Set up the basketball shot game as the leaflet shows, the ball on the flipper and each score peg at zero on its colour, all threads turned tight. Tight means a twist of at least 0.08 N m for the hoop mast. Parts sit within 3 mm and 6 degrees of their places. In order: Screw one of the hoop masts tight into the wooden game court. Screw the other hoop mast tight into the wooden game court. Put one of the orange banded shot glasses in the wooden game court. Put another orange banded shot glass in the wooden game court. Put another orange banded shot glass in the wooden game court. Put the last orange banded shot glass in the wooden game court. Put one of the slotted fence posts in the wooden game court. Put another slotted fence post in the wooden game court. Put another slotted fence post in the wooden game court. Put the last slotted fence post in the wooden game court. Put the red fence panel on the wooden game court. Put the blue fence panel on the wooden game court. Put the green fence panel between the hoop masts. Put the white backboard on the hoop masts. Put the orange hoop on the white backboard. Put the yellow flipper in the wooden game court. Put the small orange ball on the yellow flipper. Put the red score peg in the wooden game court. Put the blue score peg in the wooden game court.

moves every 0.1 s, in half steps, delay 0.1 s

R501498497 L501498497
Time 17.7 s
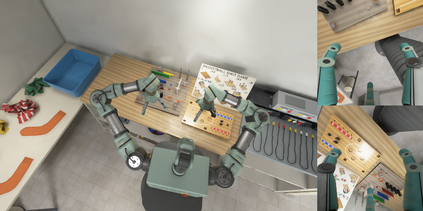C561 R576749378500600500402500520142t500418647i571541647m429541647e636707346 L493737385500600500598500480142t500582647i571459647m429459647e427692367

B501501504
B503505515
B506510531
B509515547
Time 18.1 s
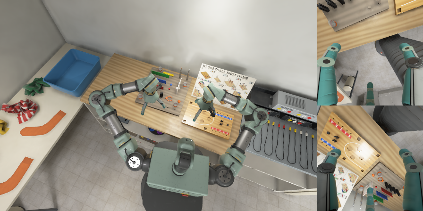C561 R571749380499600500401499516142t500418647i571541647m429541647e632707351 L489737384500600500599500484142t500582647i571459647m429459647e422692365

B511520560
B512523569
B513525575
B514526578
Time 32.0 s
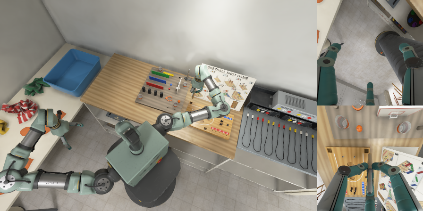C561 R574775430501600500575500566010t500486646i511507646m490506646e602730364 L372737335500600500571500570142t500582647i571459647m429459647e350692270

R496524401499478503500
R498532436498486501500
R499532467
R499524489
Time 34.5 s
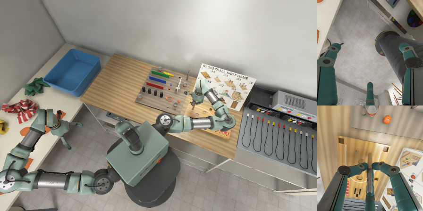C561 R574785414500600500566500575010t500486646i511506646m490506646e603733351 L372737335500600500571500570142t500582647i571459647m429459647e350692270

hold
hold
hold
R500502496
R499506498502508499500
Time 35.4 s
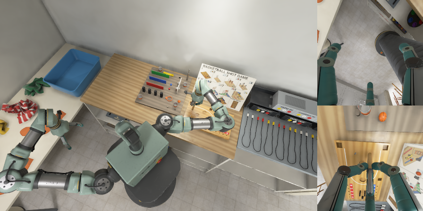C561 R574786414500600500586500551010t500486646i511506646m490506646e602739351 L372737335500600500571500570142t500582647i571459647m429459647e350692270

R501498497500642500500e496518506
R501498497500642500500e499506503
R501498497500642500500e501498502
R501498497500642500500e501496502
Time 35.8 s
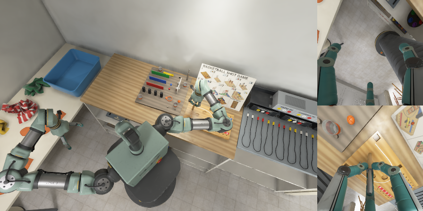C561 R574786414500600500598500482010t500486646i511506646m490506646e602742351 L372737335500600500571500570142t500582647i571459647m429459647e350692270

R501498497500642500500e501498502
R502498499500642500500e501498502
R502498499500642500500e499504503
R502498499500642500500e499504503
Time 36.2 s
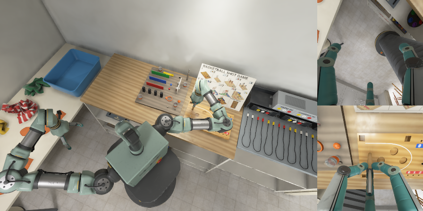C561 R574786414500600500544500410010t500486646i511506646m489506646e602741351 L372737335500600500571500570142t500582647i571459647m429459647e350692270

R502498499502642499500e500500500
R502498499502642499500e500502500
R504498498500642500500e502496499
R504498498501642502500e500500500
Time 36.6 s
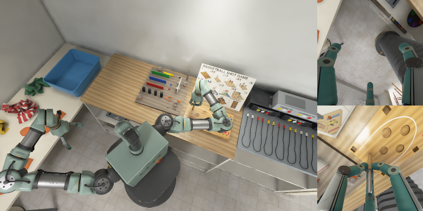C561 R574786414500600500474500403010t500486646i511506646m489506646e602742351 L372737335500600500571500570142t500582647i571459647m429459647e350692270

R504498498500642500500e501498502
R504498498500642500500e499502503
R504498498500642500500e499504503
R503498496500642500500e500502500
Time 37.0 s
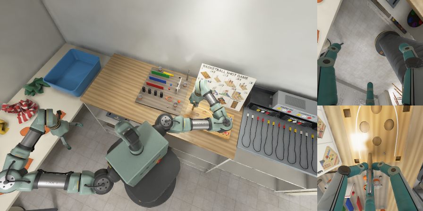C561 R574786414500600500407500463010t500486646i511506646m489506646e602742351 L372737335500600500571500570142t500582647i571459647m429459647e350692270

R503498496500642500500e502498499
R503498496500642500500e501496502
R503498496500642500500e501500502
R503496496500644500500e499508503
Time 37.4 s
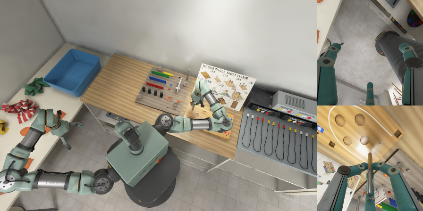C561 R574786415500600500406500534010t500486646i511506646m489506646e602742351 L372737335500600500571500570142t500582647i571459647m429459647e350692270

R503498496501644502500e497508504
R503498496501636502500
R502498495500596500500
R502496495500552500500
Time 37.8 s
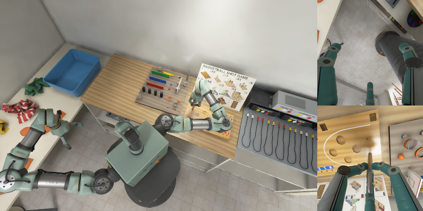C561 R574786415500600501461500592010t500486646i511506646m490506646e602743352 L372737335500600500571500570142t500582647i571459647m429459647e350692270

hold
hold
hold
R502498495t501513493i485489490m514490491
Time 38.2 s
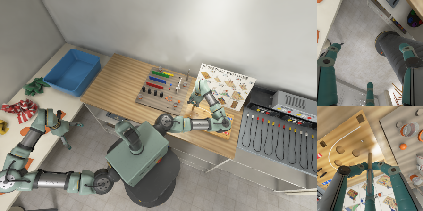C561 R574786415500600501484500599010t500486646i512506646m490506646e601745352 L372737335500600500571500570142t500582647i571459647m429459647e350692270

Rt500504498i495496497m505496497
Rt500499500i501500500m499500500
Rt500498500i501501500m498501500
Rt500497500i502501500m497501500
Rt500497500
Rt500498500
Ri501500499
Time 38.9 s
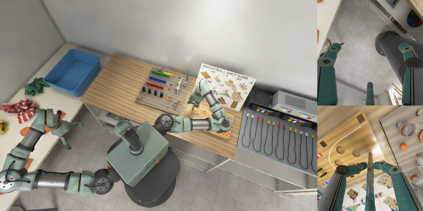C561 R574786414500600500483500599017t500483646i514509647m487508646e601745352 L372737335500600500571500570142t500582647i571459647m429459647e350692270

Rt500501500
R499498498
R499500498500492500500
R499500498500454500500i501500500m499501500
R500500496500408500500t500499500m498501500
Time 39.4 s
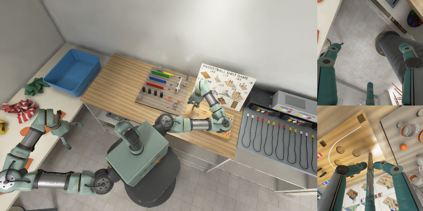C561 R574787414500600500477500597018t500483646i515509646m486508646e601744352 L372737335500600500571500570142t500582647i571459647m429459647e350692270

R500498496500374500500t500498500
R500496496500360500500m498501500e508450494
R499496498502358499500i500501500
R499498498502358499500
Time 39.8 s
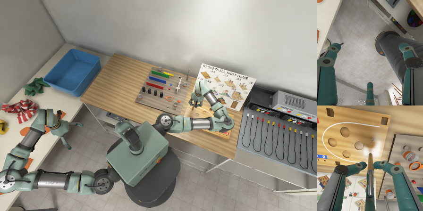C561 R574787414500600500416500554021t500481646i516509646m484509646e603736350 L372737335500600500571500570142t500582647i571459647m429459647e350692270

R499498498500358500500e505446497
R501498497500358500500
R501496497500358500500e501454502
R501496497500358500500
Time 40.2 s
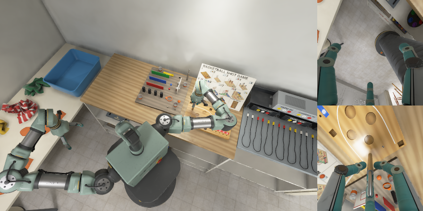C561 R574787414500600500401500485021t500481646i516510646m484509646e603729350 L372737335500600500571500570142t500582647i571459647m429459647e350693270

R501496497500358500500
R500500496500358500500e497450504
R501498497502358499500
R499496498502358499500e496462505
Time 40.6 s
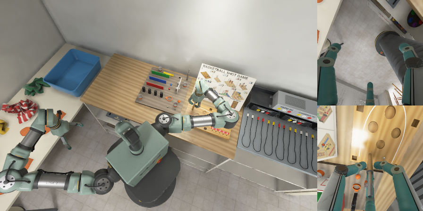C561 R574787414500600500445500417021t500481646i516510646m484509646e603720351 L372737335500600500571500570142t500582647i571459647m429459647e350692270

R501496497500358500500
R500496496500358500500e495462507
R501498497500358500500
R501498497500358500500e494466510
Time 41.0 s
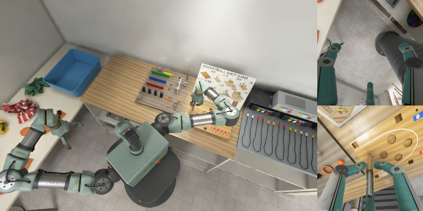C561 R574787414500600500524500403021t500481646i516510646m484509646e602713352 L372737335500600500571500570142t500582647i571459647m429459647e350692270

R501498497500358500500
R501498497500358500500
R498496496500358500500e493468508
R498496496500358500500
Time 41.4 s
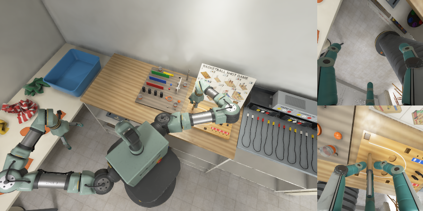C561 R574787414500600500588500452021t500481646i516510646m484509646e601706353 L372737335500600500571500570142t500582647i571459647m429459647e350692270

R499496498501356502500
R501498497500358500500e491470509
R501498497500358500500
R501498497502366499500
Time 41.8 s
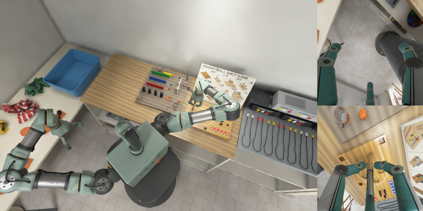C561 R574787414500600500591500543021t500481646i516510646m484509646e599700355 L372737335500600500571500570142t500582647i571459647m429459647e350692270

R501496497500404500500e496484505
R501496497500448500500
hold
hold
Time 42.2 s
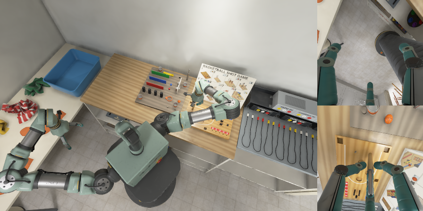C561 R574787414500600500565500576021t500481646i516510646m484509646e598698356 L372737335500600500571500570142t500582647i571459647m429459647e350692270

hold
Rt500503500i498498500m503498500
Ri497498500m504498500
Rt500504500
Rt500504500i497498500m504498500
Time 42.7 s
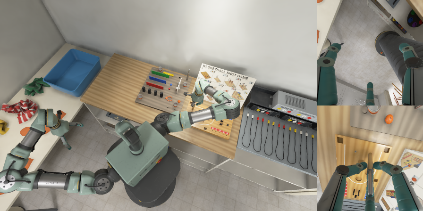C561 R574787414500600500565500576017t500484646i514508646m486508646e598698356 L372737335500600500571500570142t500582647i571459647m429459647e350692270

Ri499499500m504498500
Rt500499500i501500500m504498500
Rt500502499i496498498m504498498
Rt500508496i489494494m510494494
R499498498501508502500t500511495i486492492m513492491
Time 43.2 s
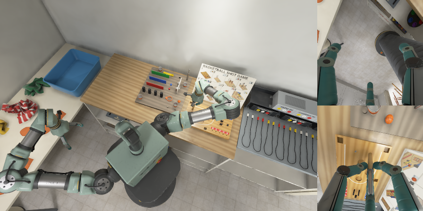C561 R574787414500600500565500576012t500486646i513508646m489506647e598698356 L372737335500600500571500570142t500582647i571459647m429459647e350692270

R499498498501546502500m512493492
R498496496501590502500
R498496496500626500500t500510495m513493492e508522494
R499496498500638500500t500512494i485491492m514492491
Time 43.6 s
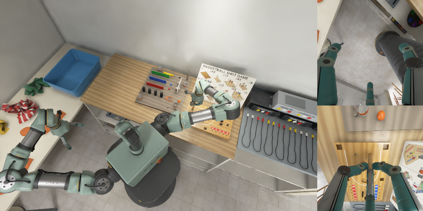C561 R574787414500600500589500545011t500486646i513507646m490506646e599699355 L372737335500600500571500570142t500582647i571459647m429459647e350692270

R499496498500642500500t500513493i483490490m516490489e510532493
R501496497500642500500
R501496497500644500500t500514493m517490489e509536491
R501496497500642500500
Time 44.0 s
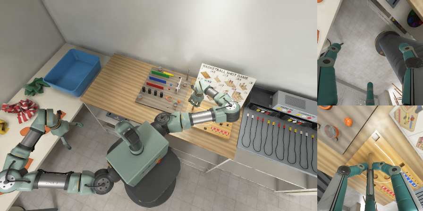C561 R574787414500600500597500474010t500487646i512507646m490506646e600703354 L372737335500600500571500570142t500582647i571459647m429459647e350692270

R501496497500642500500e509538491
R501496497500642500500
R502496499500644500500e508540494
R504496498500644500500
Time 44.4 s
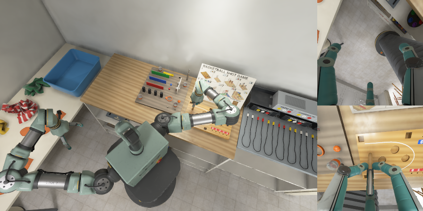C561 R574787414499600500546500411010t500487646i512507646m490506646e602709352 L372737335500600500571500570142t500582647i571459647m429459647e350692270

R503496496500642500500e506546495
R503496496500642500500
R503496496500642500500
R503496496500644500500e504546498
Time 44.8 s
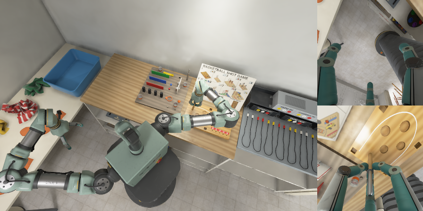C561 R574787414499600501465500406010t500487646i512507646m490506646e603717351 L372737335500600500571500570142t500582647i571459647m429459647e350692270

R503496496500644500500
R503496496500644500500
R502496495500642500500e499550503
R502496495498642501500
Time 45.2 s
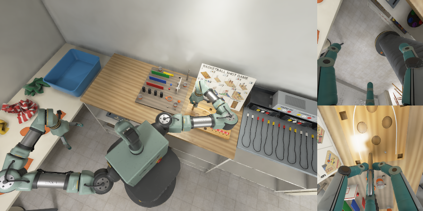C561 R574787415500600501404500473010t500487646i512507646m490507646e603726350 L372737335500600500571500570142t500582647i571459647m429459647e349692270

R502496495498642501500
R502494495498642501500
R500494496500642500500e496550506
R500494496500642500500
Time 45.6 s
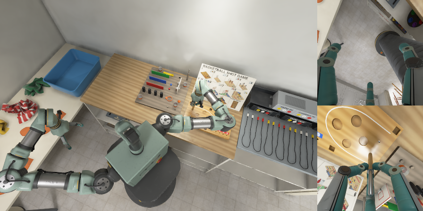C561 R574787415500600500410500543010t500487646i512508646m490507646e603732350 L372737335500600500571500570142t500582647i571459647m429459647e350692270

R500496496500644500500
R500494496500636500500e492550511
R500494496500596500500i482489489m516489489
R500494496500550500500
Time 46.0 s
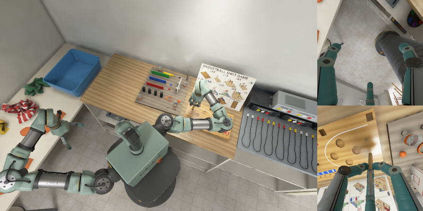C561 R574787414500600500476500597010t500487646i512507646m490507646e602743351 L372737335500600500571500570142t500582647i571459647m429459647e350692270

R500494496500516500500
hold
hold
Rt500510495i486492492m512492492
R498494496500490500500t500503499i495497498m504497498
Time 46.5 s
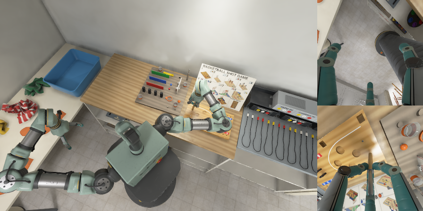C561 R574787414500600500483500599010t500487646i512508646m490507646e601744351 L372737335500600500571500570142t500582647i571459647m429459647e350692270

R498496496500452500500t500499500i501500500m499500500
R500496496502408499500t500498500i502501500m498501500
R500496496502374499500t500497500i503501500m498502500e506456495
R501496497500362500500
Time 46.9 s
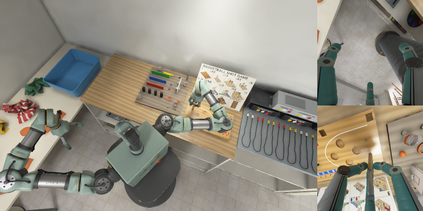C561 R574787414500600501453500589015t500485646i514509646m487507647e602741351 L372737335500600500571500570142t500582647i571459647m429459647e350692270

R499496498500360500500t500498500
R499498498500358500500m500501499e504444500
R499498498500358500500
R501498497500358500500e502452499
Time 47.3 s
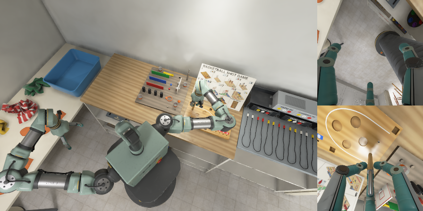C561 R574787414500600500403500526018t500483646i515509647m486509646e603732350 L372737335500600500571500570142t500582647i571459647m429459647e350692270

R501496497500358500500m499500500
R501496497500358500500t500499500m498500501e499454503
R501498497502358499500i501500500
R501498497502358499500e497460504
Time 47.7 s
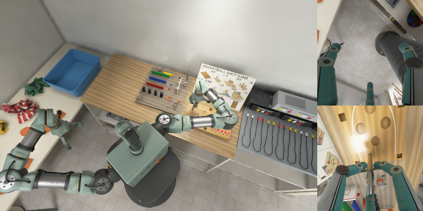C561 R574787414500600500416500446019t500483646i515509647m485509646e603723350 L372737335500600500571500570142t500582647i571459647m429459647e350692270

R500496496500358500500t500499500
R500496496500358500500
R500498496500358500500e495458507
R499498498500358500500m499500500
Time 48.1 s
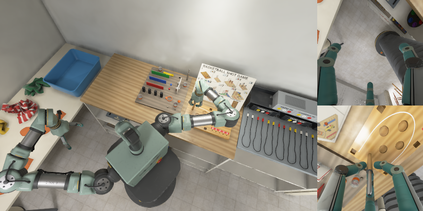C561 R574787414500600500483500401021t500482646i516509647m485509647e603715351 L372737335500600500571500570142t500582647i571459647m429459647e350692270

R499496498500358500500
R501498497500358500500e493462508
R501498497500358500500
R501498497500358500500e493470508
